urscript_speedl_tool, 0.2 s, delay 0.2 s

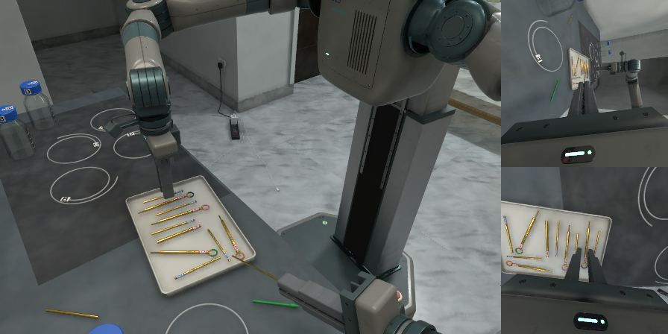R -195 574 668, 0 100 0, -46 0 89, 16. L 57 480 339, -64 34 68, -24 -94 25, 3. Base. Camera 1425, 0 61 80, 100 0 0

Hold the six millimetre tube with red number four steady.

speedl(in_tool([0.011, -0.175, 0.026, 0.01, -0.01, -0.05]), a=5) # right
rq_move(223) # right
speedl(in_tool([0.000, 0.000, 0.000, 0.00, 0.00, 0.00]), a=5) # left
rq_move(246) # left
set_base([0.000, 0.000, 0.00])
